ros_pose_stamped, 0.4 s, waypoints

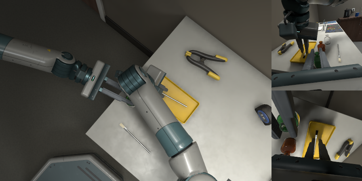R 693 10 24, 28 -29 -91, 96 16 24, 16. L 599 74 69, 25 -93 -26, -97 -26 0, 19. Camera 501 -19 1005, 14 11 -99, 64 -77 0
right_pose: {position: {x: 0.6935, y: 0.0099, z: 0.0242}, orientation: {x: 0.650, y: 0.732, z: -0.017, w: 0.206}}
right_gripper: {position: 0.0157}
left_pose: {position: {x: 0.5988, y: 0.0741, z: 0.0692}, orientation: {x: 0.630, y: -0.485, z: 0.482, w: 0.369}}
left_gripper: {position: 0.0192}

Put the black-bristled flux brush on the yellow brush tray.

right_pose: {position: {x: 0.6903, y: 0.0138, z: 0.0542}, orientation: {x: 0.649, y: 0.731, z: -0.017, w: 0.210}}
right_gripper: {position: 0.0297}
left_pose: {position: {x: 0.5968, y: 0.0829, z: 0.0712}, orientation: {x: 0.630, y: -0.481, z: 0.487, w: 0.368}}
left_gripper: {position: 0.0502}
